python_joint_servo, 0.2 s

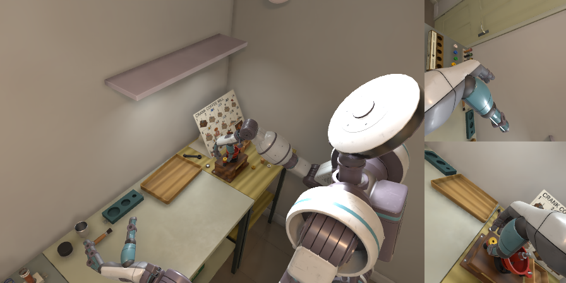R joints 34 27 -12 113 27 -87 12, 678 -239 939, 0 0 -100, 98 18 0, 38, tips 21 26 154, 34 85 155, 9 84 154. L joints 15 20 48 134 49 -66 97, 539 542 1252, 88 -47 11, -47 -80 36, 119, tips 21 14 152, 30 -130 154, 6 -130 154. Torso joints 529. Base. Camera 38 754 2001, 46 -63 -63, -79 -62 4
right.servo_j([0.598, 0.469, -0.207, 1.975, 0.471, -1.512, 0.206])
right.gripper.move(0.038)
right.move_thumb(0.021, 0.026, 0.154)
right.move_index(0.034, 0.085, 0.155)
right.move_middle(0.009, 0.084, 0.154)
left.servo_j([0.267, 0.348, 0.838, 2.333, 0.857, -1.158, 1.696])
left.gripper.move(0.119)
left.move_thumb(0.021, 0.014, 0.152)
left.move_index(0.030, -0.130, 0.154)
left.move_middle(0.006, -0.130, 0.154)
torso.move(0.529)
base.move(0.000, 0.000, 0.000)

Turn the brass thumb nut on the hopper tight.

right.servo_j([0.605, 0.458, -0.218, 1.971, 0.460, -1.512, 0.213])
right.gripper.move(0.023)
right.move_thumb(0.025, 0.037, 0.153)
left.servo_j([0.268, 0.348, 0.836, 2.330, 0.856, -1.157, 1.695])
